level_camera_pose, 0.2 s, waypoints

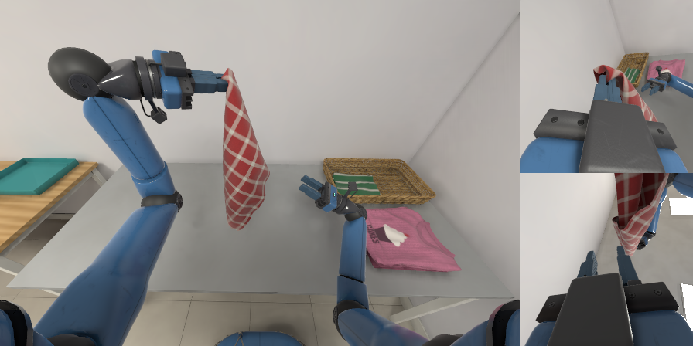R 161 446 438, -86 -42 29, -32 0 -95, 37. L -86 109 417, 84 17 51, 35 56 -76, 3. Base. Head 0 42. Camera 1601, 0 67 74, 100 0 0
R540611359414458529468500405037 L479527354584517551535556424003 B500500500 E500500

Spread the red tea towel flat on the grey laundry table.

L478527355584518552534557425000 E500501
